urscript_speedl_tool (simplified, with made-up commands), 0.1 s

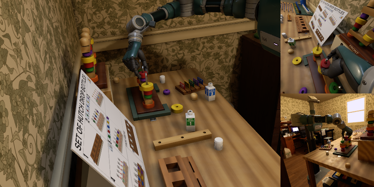R -36 436 1035, 31 92 -25, -59 -1 -80, 21, tips 17 21 124, 15 69 126, 7 45 63, -10 43 56, -22 42 51. Base. Camera 572, -5 45 89, 100 10 0

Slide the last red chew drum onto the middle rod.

speedl(in_tool([0.002, -0.008, -0.085, 0.00, 0.00, 0.00]), a=5)
rq_move(193)
set_thumb([0.002, -0.017, 0.003])
set_index([-0.002, 0.020, 0.004])
set_middle([0.000, 0.000, 0.000])
set_ring([0.000, 0.000, 0.000])
set_little([0.000, 0.000, 0.000])
set_base([0.000, 0.000, 0.00])
